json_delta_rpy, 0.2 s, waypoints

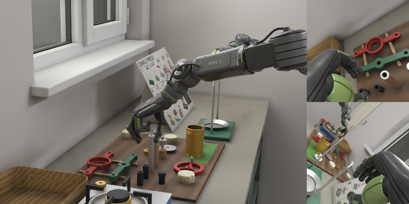R 548 -78 207, 11 58 -81, -15 81 56, 30, tips 15 25 124, 21 69 126, 4 70 125, -12 70 122, -28 72 109. L 404 593 135, 0 0 -100, -84 -55 0, 34, tips 15 -22 124, 24 -71 125, 6 -71 125, -10 -40 66, -21 -39 60. Base. Camera -394 1657 588, 57 -78 -25, -80 -60 2

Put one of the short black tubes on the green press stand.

{"right": {"position": {"x": 0.3, "y": -0.1, "z": -0.2}, "rotation": {"roll": 0.1, "pitch": 0.0, "yaw": 0.0}, "thumb": {"thumb_x": 0.0, "thumb_y": 0.1, "thumb_z": 0.0}, "middle": {"middle_x": 0.0, "middle_y": 0.2, "middle_z": 0.1}, "ring": {"ring_x": 0.0, "ring_y": -0.1, "ring_z": 0.0}, "little": {"little_x": 0.1, "little_y": -0.2, "little_z": 0.0}}, "left": {"position": {"x": 1.7, "y": 9.1, "z": -42.8}, "rotation": {"roll": -0.1, "pitch": -0.1, "yaw": 0.5}, "thumb": {"thumb_x": 0.1, "thumb_y": -0.3, "thumb_z": -0.8}, "index": {"index_x": 0.0, "index_y": 0.1, "index_z": 0.0}, "middle": {"middle_x": 0.0, "middle_y": 0.1, "middle_z": 0.0}, "ring": {"ring_x": -0.3, "ring_y": 0.5, "ring_z": 0.5}, "little": {"little_x": 0.2, "little_y": 0.0, "little_z": 0.2}}, "base": {"forward": -0.1, "left": 0.0, "turn_left": 0.0}}
